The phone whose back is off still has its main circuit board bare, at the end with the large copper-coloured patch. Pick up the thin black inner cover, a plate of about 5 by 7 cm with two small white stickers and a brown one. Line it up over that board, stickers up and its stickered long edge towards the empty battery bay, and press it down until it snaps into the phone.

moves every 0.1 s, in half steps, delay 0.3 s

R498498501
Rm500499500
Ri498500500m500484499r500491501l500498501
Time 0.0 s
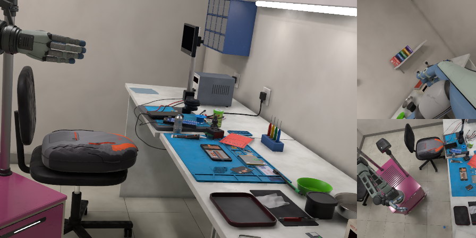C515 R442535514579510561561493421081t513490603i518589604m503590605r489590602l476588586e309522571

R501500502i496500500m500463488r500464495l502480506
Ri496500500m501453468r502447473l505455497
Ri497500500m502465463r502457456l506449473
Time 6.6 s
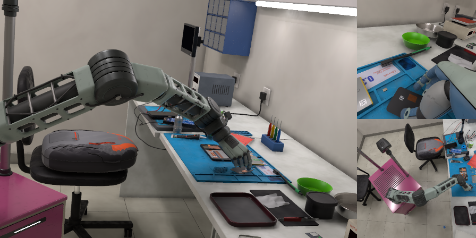C515 R571628602537587533566500425023t512515605i513564606m505536562r491534556l482533550e465557533

R497500499
R498502501
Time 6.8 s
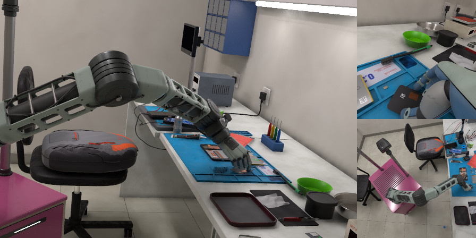C515 R571629602537587533566500425023t512515605i513564606m505536562r491534556l482533550e465557533

R498502501
hold
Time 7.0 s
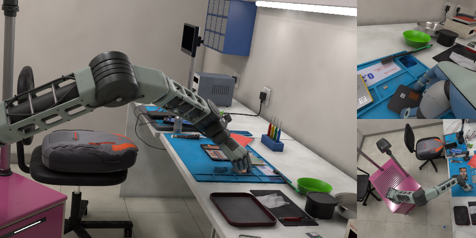C515 R571629602537587533566500425023t512515605i513564606m505536562r491534556l482533550e465557533

R497502499
hold
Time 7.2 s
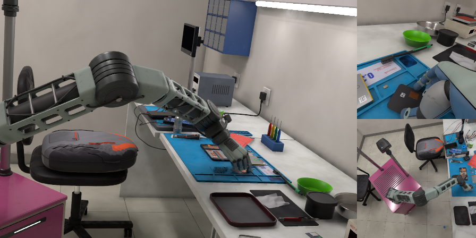C515 R571630602537587533566500425023t513515605i513564606m505536562r491534556l482533550e466557533

Rt500500499
R498502501500502500500i500499499
hold
R498500501
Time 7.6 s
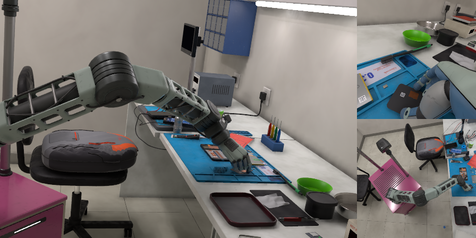C515 R571630602537587533566500425023t513515605i513564606m505536562r491534556l482533550e466557533

Rt500502500i500498500
Rt500504501i500496501
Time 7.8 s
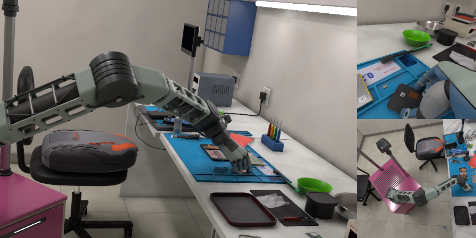C515 R571630602537587533566500425023t513515604i513564605m505536562r491534556l482533550e466558533

hold
Rt500504500i500495500
Rt500506500i500493500
Rt500502500
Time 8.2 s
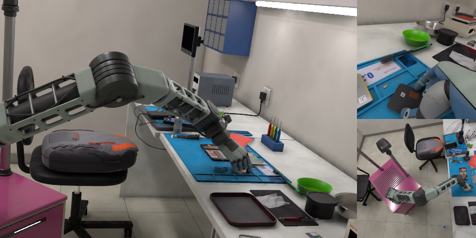C515 R571630602537587533566500425022t513516605i513563605m505536562r491534556l482533550e466558533

Ri500493500
R498500501i500491499
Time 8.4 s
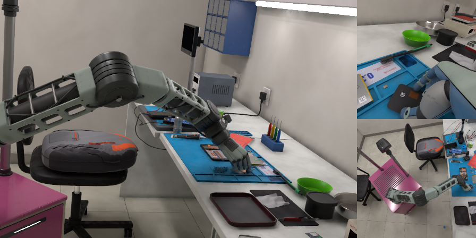C515 R571630602538587533566500425021t513516605i513562606m505536562r491534556l482533550e466558533

Ri500491499
R498500501t500505499i500494499
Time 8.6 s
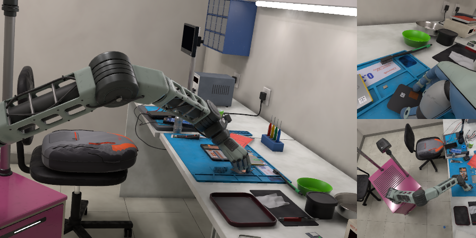C515 R571630602538587533566500425020t513516605i513560606m505536562r491534556l482533550e466557533

Rt500510498i501490497m500500499r500500499l500500499
Rt501512498i502488497m500500497r500500497l500500498
Rl501500498
